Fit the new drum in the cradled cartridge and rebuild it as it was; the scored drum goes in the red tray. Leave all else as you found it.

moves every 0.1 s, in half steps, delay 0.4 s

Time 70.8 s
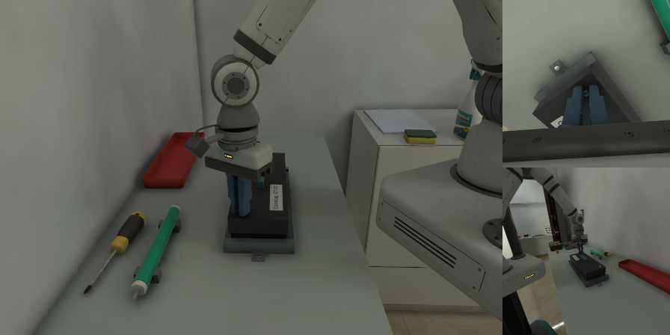C525 R492591391500600500413500549008e554463396

R500498500500382500500
R500498500498382500500
R500498500498382500500
R500498500500380500500
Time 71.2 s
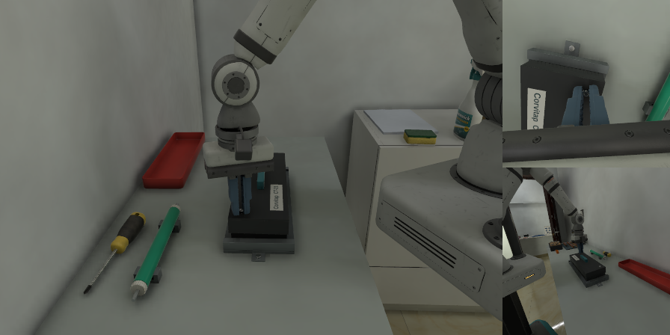C525 R492591391500600500406500467008e554463396

R500498500500380502500
R500498500500382502500
R500498500500382500500
R500498500500382500500
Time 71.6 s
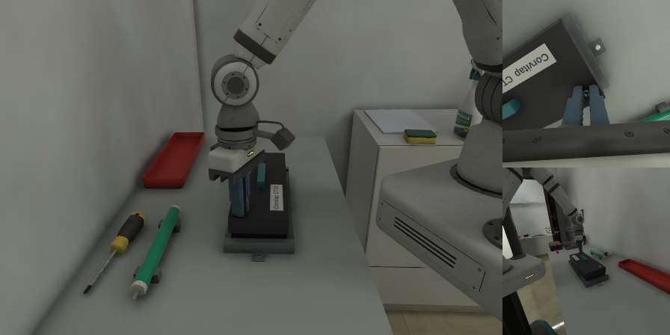C525 R492591390500600500463500407008e554463396

R500498502500382500500
R500498502500382500500
R500498500500380500500
R500498500498380500500
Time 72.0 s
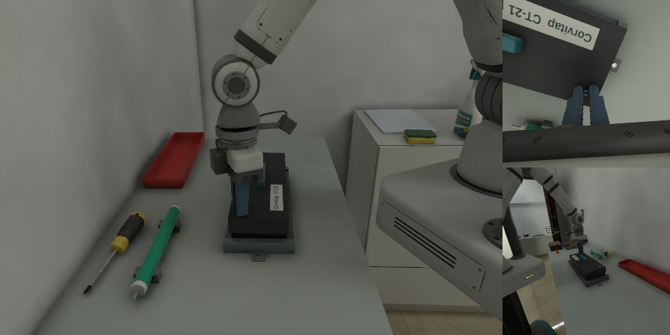C525 R492591390500600500535500407008e554463396

R500498500498382500500
R500498500500382500500
R500498500500382502500
R500498500498380502500
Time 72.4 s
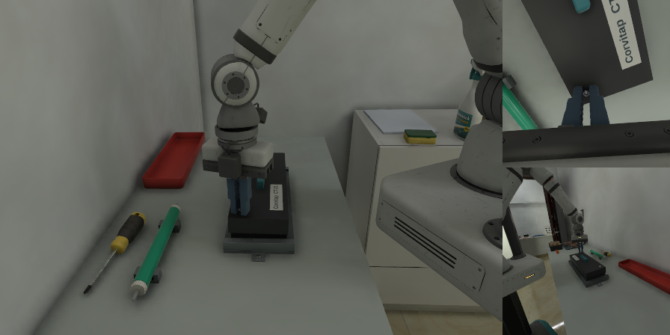C525 R492591391500600500594500465008e554463396

R500498500498384500500
R500498500500396500500
R500498500500414500510
R500498500500448500509
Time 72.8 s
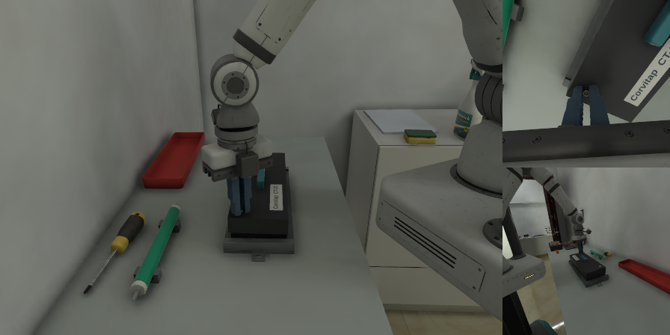C525 R492591391500600500582500557008e554463396

R502498500500480500500
hold
hold
hold
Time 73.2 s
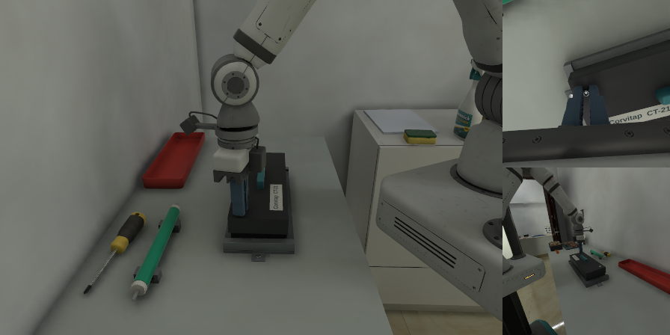C525 R492591391500600500522500598011e554463396

hold
hold
R500500500500548500500
R500502500500594500500
R500502500500616500500
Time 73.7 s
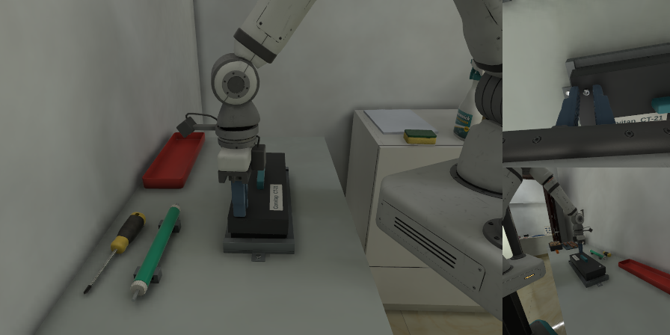C525 R492590391500600500513500599017e555463396

R500500500500618500500
R500500500500620500500
R500500500502620500500
R500500500502618498500
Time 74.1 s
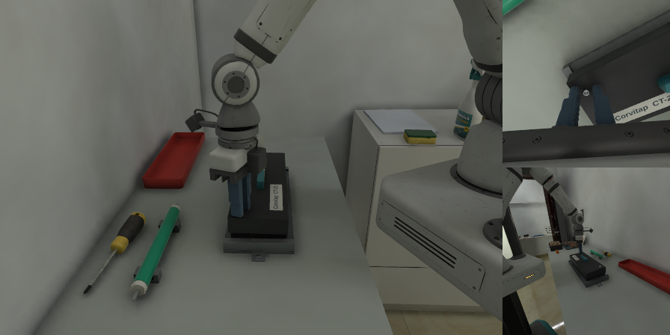C525 R492591390500600500553500585017e554463396

R500500500500618500500
R500500500500618500500
R500498500500618500500
R500498500500620500500
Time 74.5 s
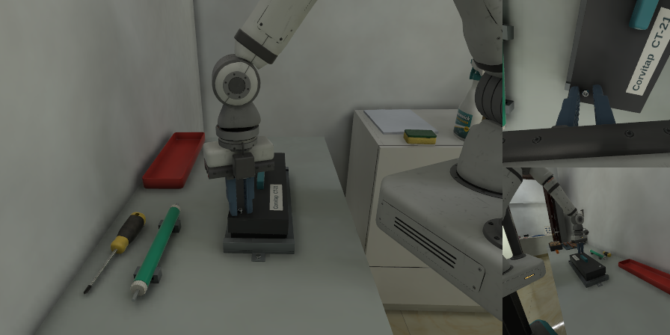C525 R492591391500600500599500515017e554463396

R500500500500620500500
R500500500500618498500
R500500500500618498500
R500500500500618500500
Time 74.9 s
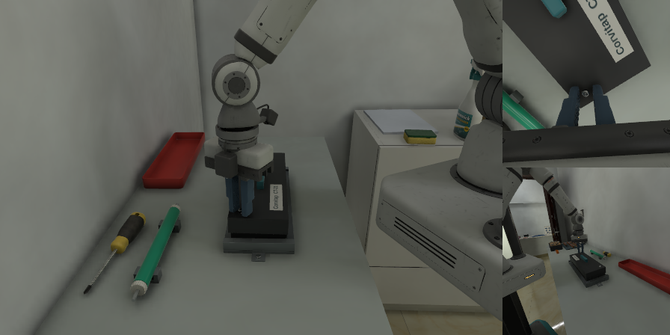C525 R492591390500600500583500445017e554463396

R500500500500618500500
R500500500500618500500
R500500500500620498500
R500500500500620498500
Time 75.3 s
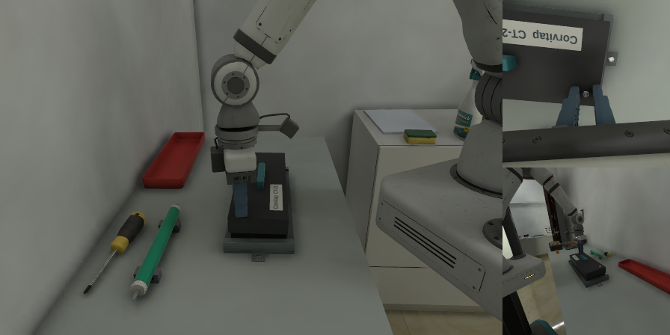C525 R492591390500600500502500400017e554463396

R500498500502618500500
R500500500502618500500
R500500500500618500500
R500500500500618500500
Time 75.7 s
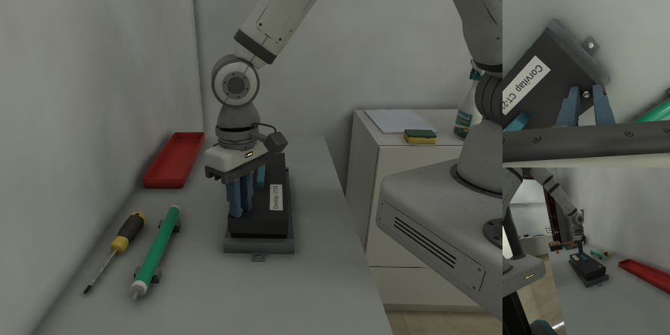C525 R492591390500600500426500433017e554463396

R500498502500618500500
R500498500500620500500
R500500500500618500500
R500500500500604500500
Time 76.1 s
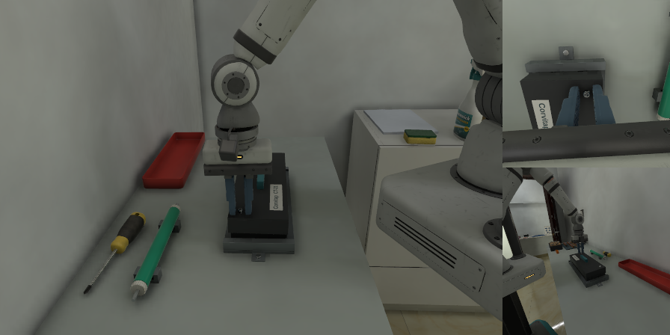C525 R492591390500600500401500511017e554463396

R500500500500586500483
R500500500500552500500
hold
hold
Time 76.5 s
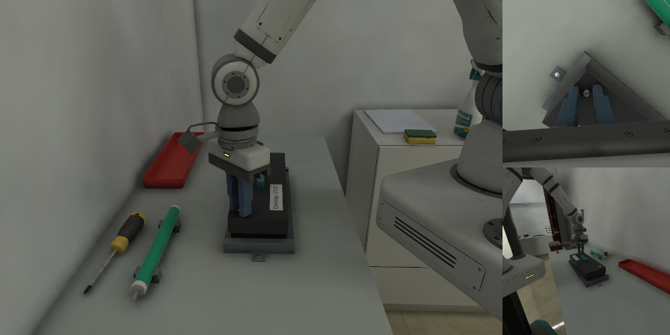C525 R492591391500600500442500581017e554463396

hold
hold
R500500500500492500500
R500500500500452500500
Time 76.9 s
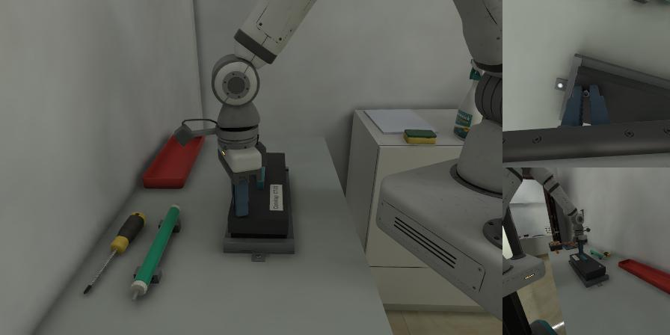C525 R492591391500600500470500595008e554463396

R500498500500410500500
R500498500500386500500
R500498500500382500500
R500498500500382500500
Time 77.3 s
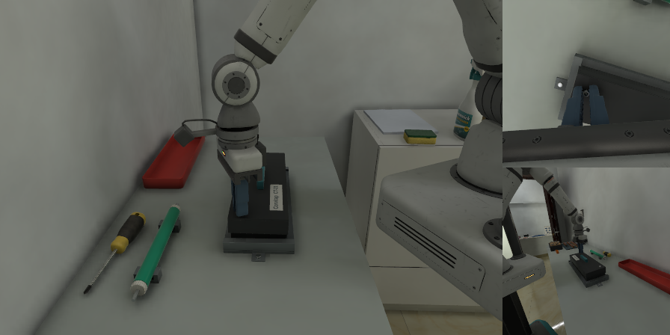C525 R492591391500600500465500594008e554463396

R502498500500382500500
R502498500498382500500
R500498500498382500500
R500498500500382500500
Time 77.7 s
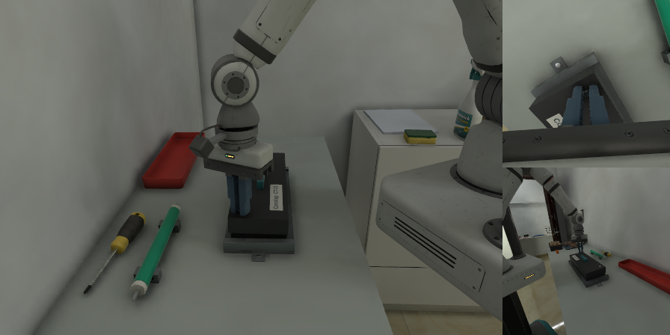C525 R492591391500600500408500540008e554463396

R500498500500380502500
R500498500498380502500
R500498500498382500500
R500498500500382500500
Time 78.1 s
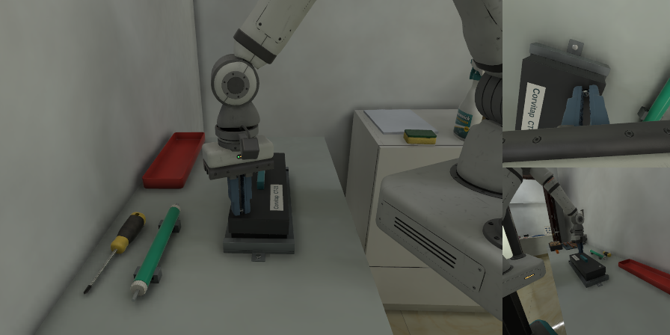C525 R492591391500600500410500457008e554463396

R500498500500382500500
R500498500500380500500
R500498500500380502500
R500500500500382502500
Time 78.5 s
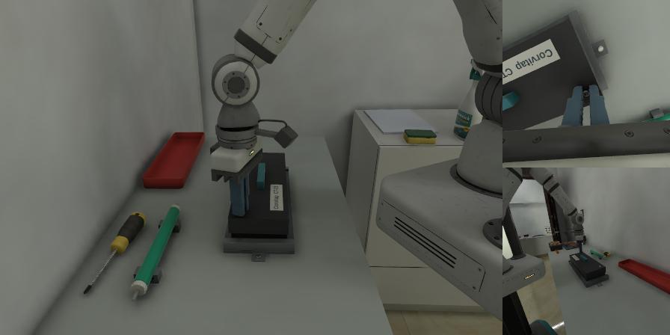C525 R492591390500600500473500404008e554463396

R500500500500382500500
R500500500500382500500
R500500500500382500500
R500500500500382500500
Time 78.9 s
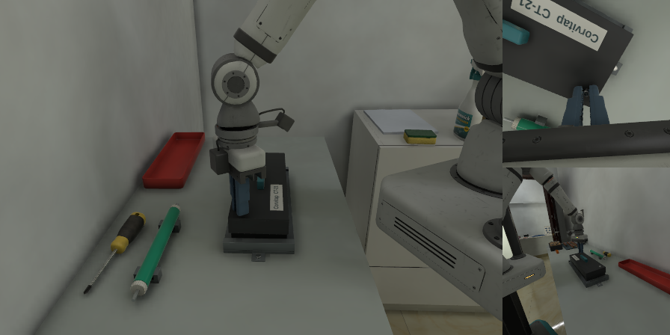C525 R492591390500600500555500416008e555463396

R500500500500380500500
R500500500498380500500
R500498500498382500500
R500498502500382502500
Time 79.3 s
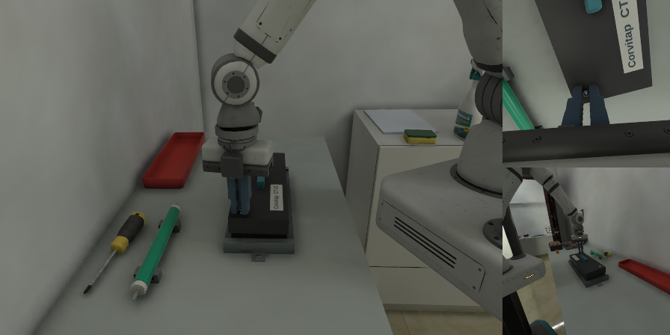C525 R492591390500600500599500486008e554463396

R500500500500384502500
R500500500500396500500
R500500500500414500500
R500500500500448500500
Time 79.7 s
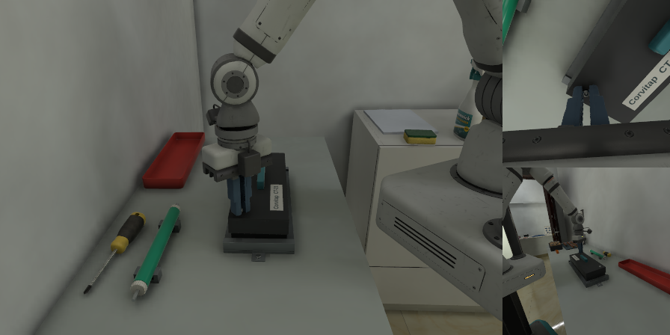C525 R492591390501600500582500557008e554463396

hold
hold
hold
R500496500
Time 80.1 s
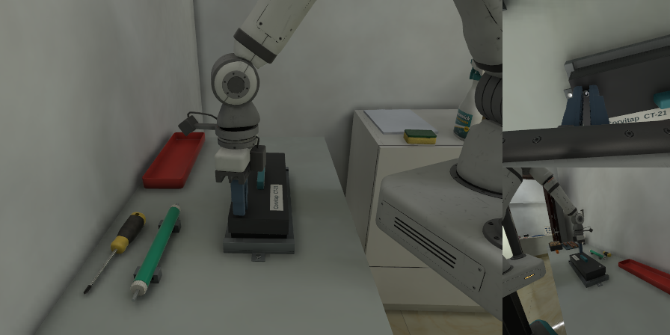C525 R492591391500600500517500599008e555463396

R500494500
R500490500
R500490500
R500492500
hold
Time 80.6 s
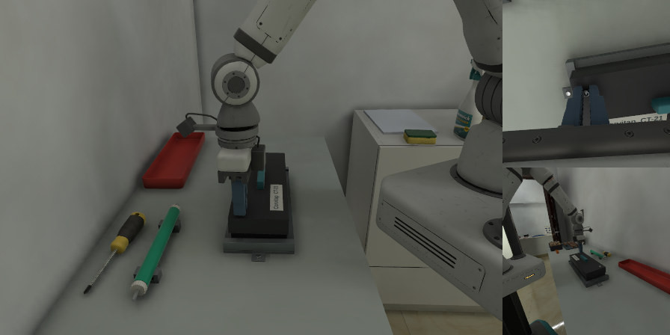C525 R492590390500600500514500599008e555463396

hold
hold
R502492500
R500484500500506500500
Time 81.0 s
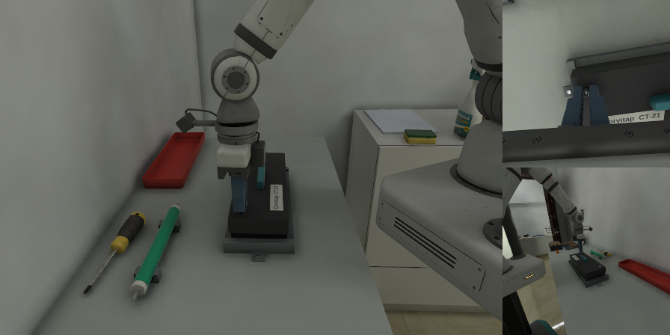C525 R492589390500600500514500599008e556462396

R490482500500540500500
R480486500500578500500
R471492500500604500500
R469496498500612500500
R469500498500616500500
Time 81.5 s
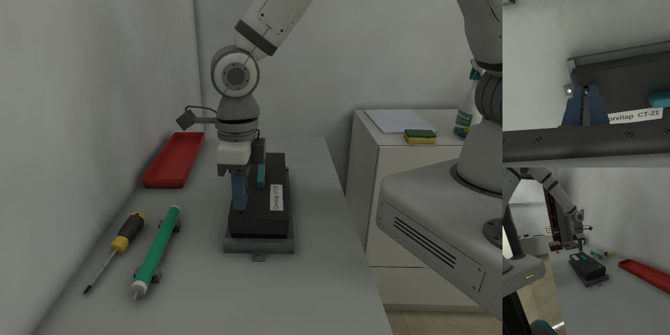C525 R492587390500600500515500599008e557461396

R469500500500618500500
R469500500500618500500
R469500500500618500500
R471500498500618500500
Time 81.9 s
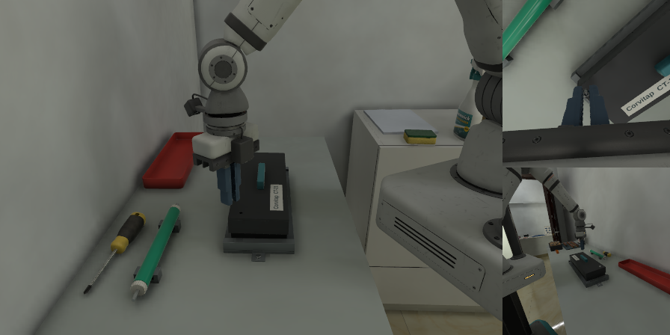C525 R486585390500600500573500568008e555463396

R471504498500616500500
R473526499500600500500
R480556500500578498500
R488578500500544500500
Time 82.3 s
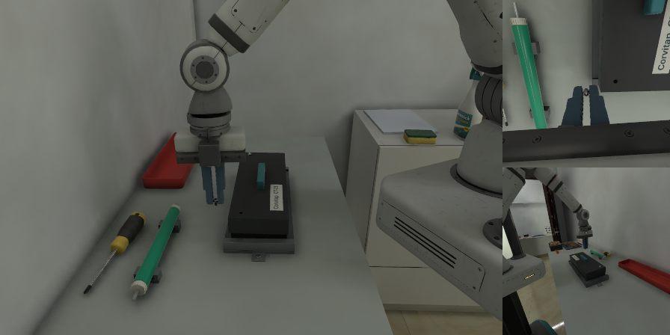C525 R480585390500600500600500490008e551466396

R496582501500516500500
R502564500500504500500
R500540500
R500518500
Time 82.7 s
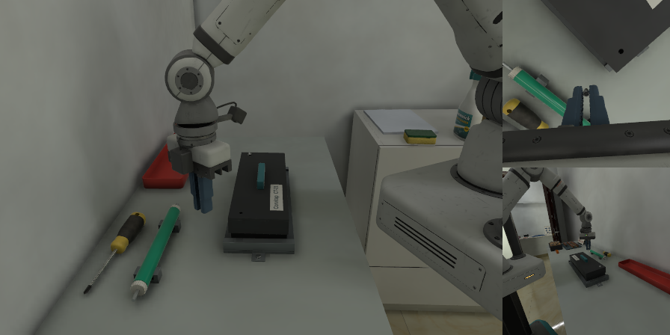C525 R475591390500600500569500428008e545471396

hold
hold
hold
R502500500
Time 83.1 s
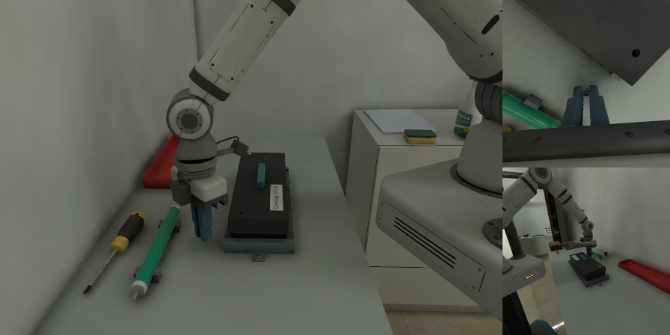C525 R474604390501600500563499422008e538478395

R502502500
R500506500
R500508500
R500508500
R500506500
R500504500
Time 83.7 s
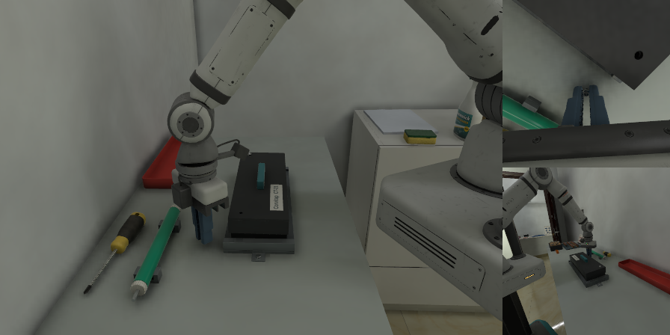C525 R474605390500600500563500422008e538478395

R500500500
hold
hold
hold
